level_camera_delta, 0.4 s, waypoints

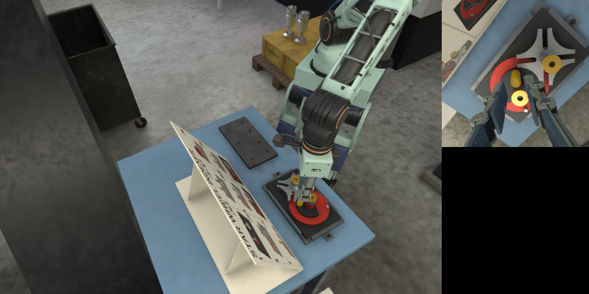R 174 658 406, 0 100 0, 13 0 99, 27. Base. Camera 1655, -5 76 65, 100 7 0

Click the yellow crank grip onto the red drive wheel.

R500447501500500499500 B500500500
